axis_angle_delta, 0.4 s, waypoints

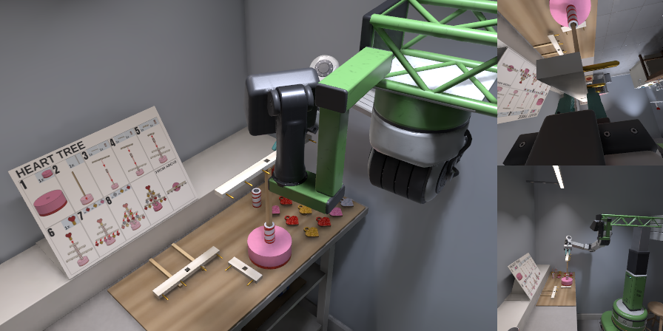R 683 -162 330, 10 73 -67, -99 14 0, 25. Base. Camera 169 640 962, 50 -64 -58, -81 -59 -4

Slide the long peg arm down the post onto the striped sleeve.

position: -0.3 0.0 -13.6; rotation: 0.71 0.35 0.61 0.2; gripper: 0.0
base: 0.0 0.0 0.0
